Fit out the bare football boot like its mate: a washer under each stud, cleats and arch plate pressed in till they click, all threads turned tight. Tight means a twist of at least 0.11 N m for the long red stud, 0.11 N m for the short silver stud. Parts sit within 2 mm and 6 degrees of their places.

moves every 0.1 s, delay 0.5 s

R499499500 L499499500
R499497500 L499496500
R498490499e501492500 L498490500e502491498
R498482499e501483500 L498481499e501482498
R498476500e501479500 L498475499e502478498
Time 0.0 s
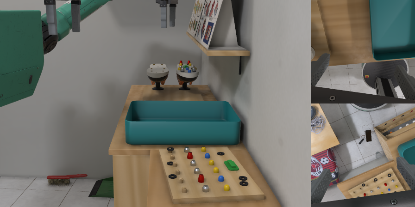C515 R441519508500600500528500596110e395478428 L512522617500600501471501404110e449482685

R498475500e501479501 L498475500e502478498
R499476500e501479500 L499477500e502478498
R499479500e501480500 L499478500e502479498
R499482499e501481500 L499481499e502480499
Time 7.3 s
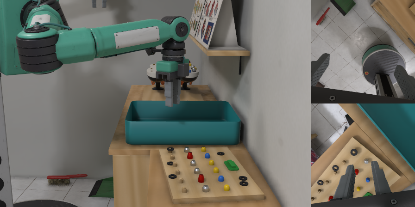C515 R515575518500600500559500581028e430529480 L426504772499600500555501416110e333464768

Re501500500
hold
hold
hold
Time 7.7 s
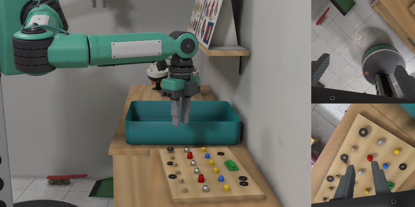C515 R519583504500600500571500570028e429529480 L426504772499600500555501416110e334464768

hold
R499498501
R498497501
hold
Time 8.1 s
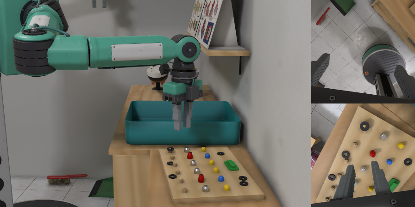C515 R520584503500600500573500569028e429529480 L426504772499600500555501416110e334464768

hold
hold
R495508507501508500500
R490518515501516500500
R486525521500519499500e494505500
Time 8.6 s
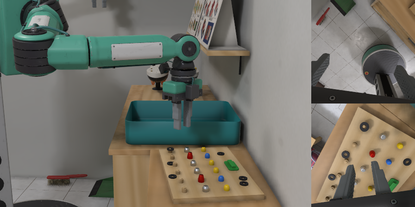C515 R520583503500600500572500569028e429529480 L426504772499600500555501416110e334464768

R485528524500519499500e494506500
R487523520501518500500e499505501
R491516514501517500500e500505501
R495508508501511500500
hold
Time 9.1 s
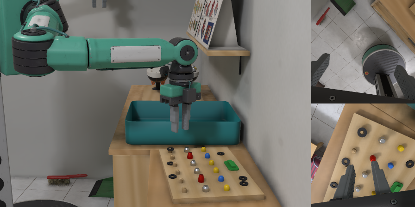C515 R518587506500600501580500560028e428530479 L426504772499600500555501416110e334464768

hold
hold
R499503499
R498509499
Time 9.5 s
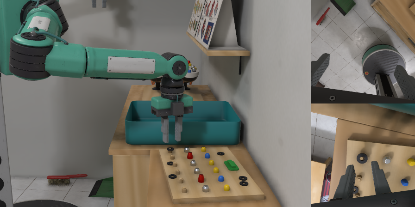C515 R512598515500600501594500533028e426532480 L426504772499600500555501416110e334464768

R498512499
R499511499
R499506500
hold
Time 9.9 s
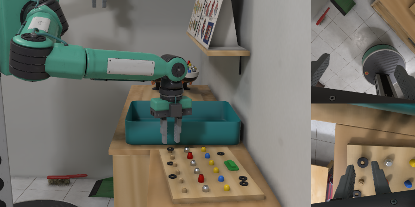C515 R512599515500600501595500532028e426532480 L426504772499600500555501416110e334464768

hold
R499499500
R499499500500500499472
hold
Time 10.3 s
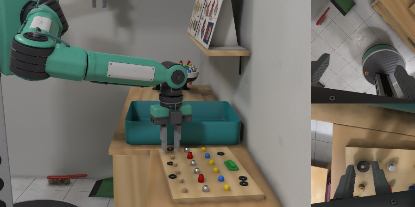C515 R512604515500600501595500532028e427532480 L426504772499600500555501416110e334464768

hold
hold
hold
hold
R499485500e499500500
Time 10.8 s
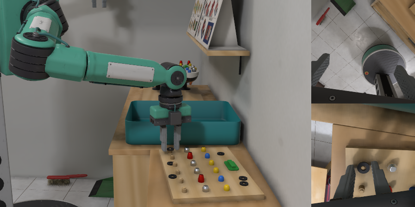C515 R512604515501600501595499532020e427532480 L426504772499600500555501416110e334464768

R499470503e498501500
R498462514e502499500
R498460528e511496501
R497462543e520495503
R496468553e528493505
R495474558e533489506
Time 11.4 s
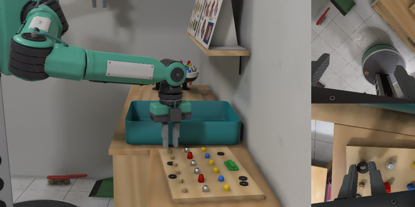C515 R512598516501600501595499532019e426532480 L426504772499600500555501416110e334464768

R494479561e539487509
R494482562e543485512
R494484562e548481517
R494485563
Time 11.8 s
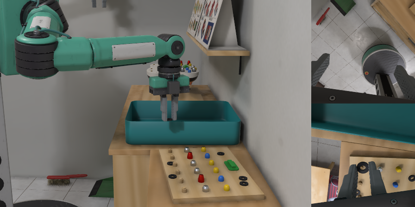C515 R511582533501600501595499532019e433530481 L426504772499600500555501416110e334464768

R495486564
R495488564
R494489564
R494489564
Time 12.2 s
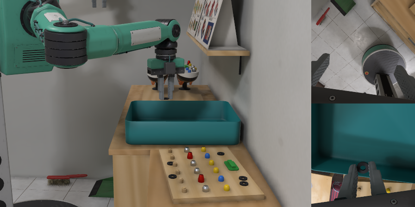C515 R508574560500600500595500532019e452523486 L426504772499600500555501416110e333464768

R495489564e548469551
R495489564e544471557
R495489564e539474561
R495489564e533476562
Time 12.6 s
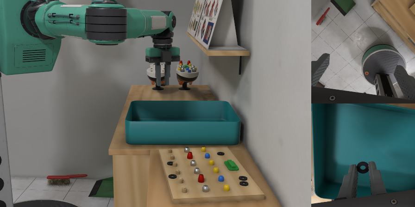C515 R506568589500600500595500532019e476510500 L426504772499600500555501416110e333464768

R495489564e528479564
R495489564e523483565
R495490564501500500500e518487565
R495490564e513490565
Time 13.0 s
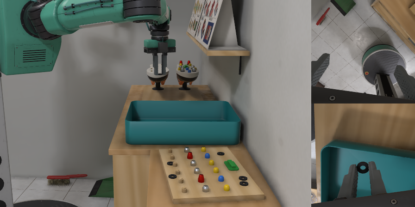C515 R504564617500600499595500532019e495497525 L426504772499600500555501416110e333464768

R495490563e508491563
R495488563502500500500e503492563 L499499499
R495489561e499494562
R496490556500500500500
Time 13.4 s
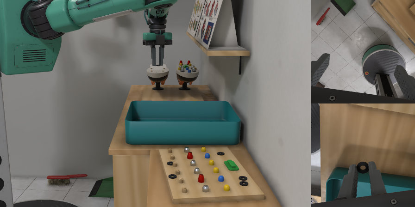C515 R501559646500600500595500532019e505489554 L426504772499600500555501416110e333464768

R497492547
R497494535
R498495523501500499500
R499497510
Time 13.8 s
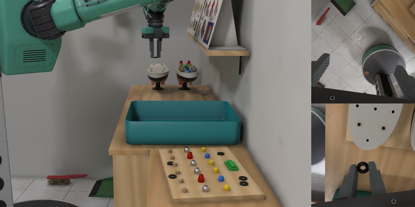C515 R499555674499600500595500532019e507485582 L426504773499600500555501416110e333464768

hold
hold
hold
hold
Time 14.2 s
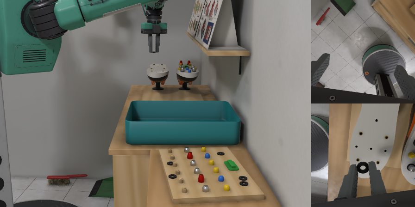C515 R497552691500600500595500532019e504485598 L426504773499600500555501416110e333464768

R500499499
R499509493500497500500
R496526483500493500500
R494535477500490501500
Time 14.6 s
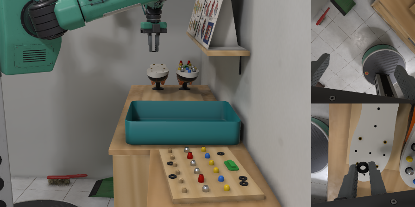C515 R497552692500600500595500532019e504485599 L426504773499600500555501416110e333464768

R494533479501488501500
R496523485500491501500
R498509493500496500500
R499501498
R499499499500500500500
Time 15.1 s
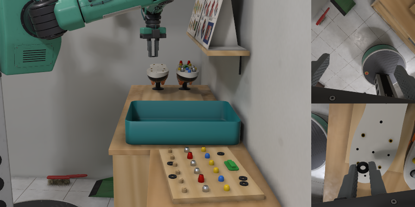C515 R496562686500600500591500540019e506489595 L426504773499600500555501416110e333464768

hold
R499502499
R499508499
R499511499e500503504
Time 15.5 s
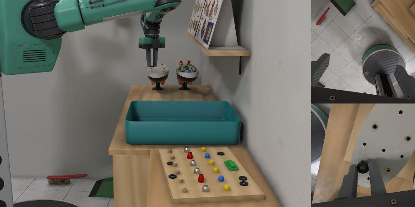C515 R495568683499600500588500548019e508493592 L426504773499600500555501416110e333464768

R500509499500500499500
R500505499
R499503498
hold
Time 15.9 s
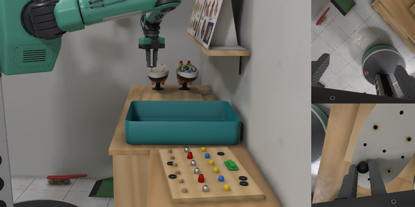C515 R495570683499600500588501548019e508494592 L426504773499600500555501416110e333464768

R500501498
hold
hold
R501501498
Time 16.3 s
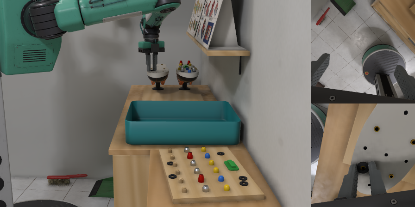C515 R495573683500600500588500548019e508494593 L426504773499600500555501416110e333464768

R501502497
hold
hold
hold
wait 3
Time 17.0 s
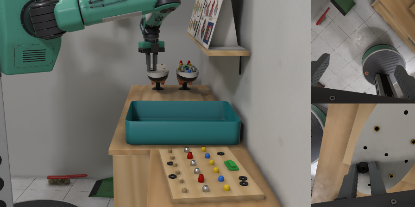C515 R495573683500600500588500548019e508494593 L425504773499600500555501416110e333464768

R501502497
hold
R500502497
R499499498
R499499499
hold
R500499499
hold
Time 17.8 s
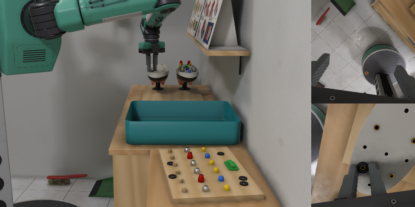C515 R495573682500600500588500548019e508494593 L426504773499600500555501416110e333464768

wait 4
R500500497
hold
hold
hold
R500500498500500500510
hold
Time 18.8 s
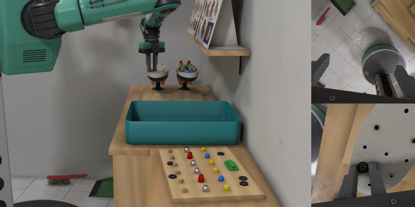C515 R495573682500600500588500548019e508494592 L426504773499600500555501416110e333464768

R499500498
hold
hold
hold
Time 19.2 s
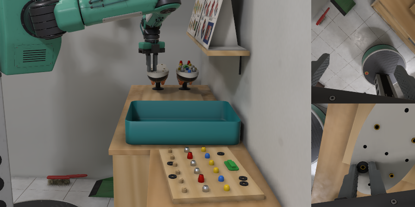C515 R495573682500600500588500548021e508494592 L426504773499600500555501416110e333464768

R499486498
R500472494
R501469478500499500500
R501476459
R502487444500498500500
R503498436500498500500e498500439
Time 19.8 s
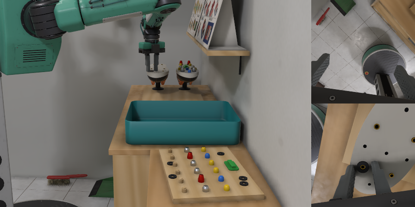C515 R495571682500600500588500548029e508493592 L426504773499600500555501416110e333464768

R503504434500498500500e494503437
R502506434500497500500
R502507433
R502508433499498501500
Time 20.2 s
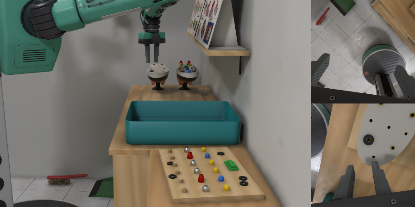C515 R496561666500600500587500550029e508489575 L426504773499600500555500416110e333464768

R502508434499497501500
R502508434e468518435
R502508433500498500500e461520438
R502507434499497499500
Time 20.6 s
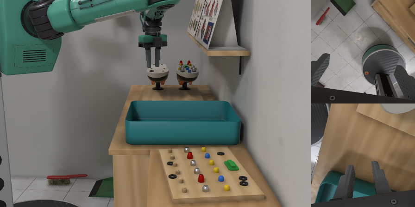C515 R498564637500600501585499553029e503493545 L426504772499600500555501416110e333464768

R502507434
R502508434499498500500
R503508434499497500500
R504508434
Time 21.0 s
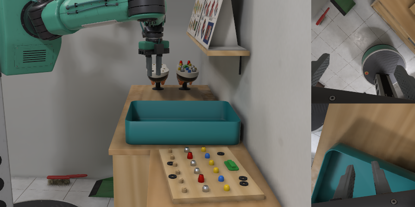C515 R499568608500600501583500556029e489502515 L426504772499600500555501416110e333464768

R506509434499498500500e443529472
R509510434499497500500e448526480
R515510436e458519487
R520511437499498500500e469510492
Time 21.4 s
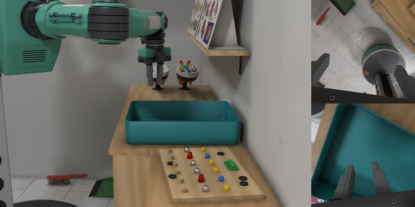C515 R500571579500600501581499559029e464516492 L426504772499600500555501416110e333464768

R527513441499497500500e483504496
R535514445e496502499
R543515453499498500500e514495503
R550516461499497499500e526490506
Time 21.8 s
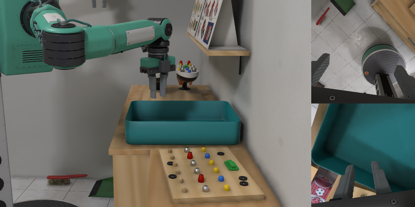C515 R505576551500600501579499562029e441528482 L426504772499600500555501416110e333464768

R555516466499497499500e536486510
R555517470499498499500e543482514
R549520475499498499500e542482516
R538523480499497499500e537482516
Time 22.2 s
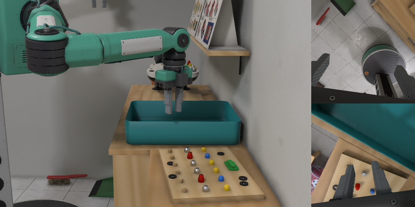C515 R520582527499600502576499565029e438529482 L426504772499600500555501416110e334464768

R522522488e527484512
R508519496e514489507
R502511499
hold
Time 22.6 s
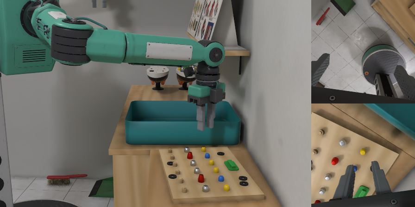C515 R543591514499600501574500567029e454522487 L426504772499600500555501416110e333464768

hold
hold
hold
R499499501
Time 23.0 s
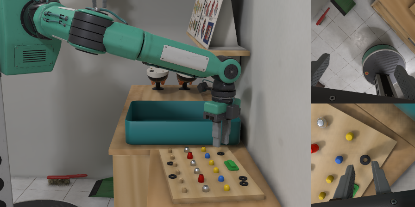C515 R549600511500600501573500569029e461517490 L426504772499600500555501416110e333464768

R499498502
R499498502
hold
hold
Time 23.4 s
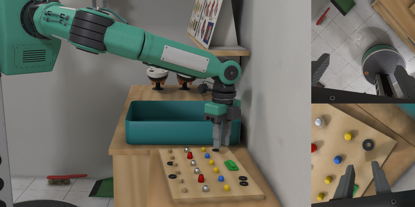C515 R549600511500600501573499569029e461517490 L426504772499600500555501416110e333464768

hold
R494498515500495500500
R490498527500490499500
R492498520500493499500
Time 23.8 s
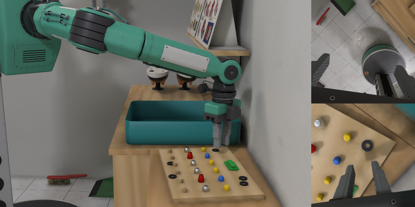C515 R549600512500600501573499568029e462517491 L426504772499600500555501416110e333464768

hold
hold
hold
hold
hold
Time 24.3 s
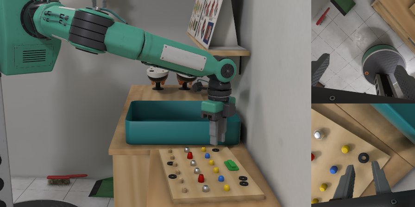C515 R546599519501600501566499575029e461517490 L426504772499600500555501416110e333464768

R498505500
R498511500
R499514500
R499514500
R499508500
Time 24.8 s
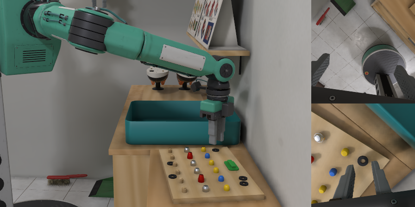C515 R546600519501600501566499575029e461517490 L426504772499600500555501416110e333464768

hold
hold
R499499500500500500471
hold
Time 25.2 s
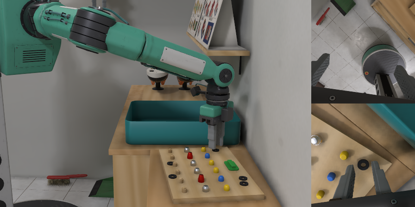C515 R546604519500600501566499575029e462517491 L426504772499600500555501416110e333464768

hold
hold
hold
hold
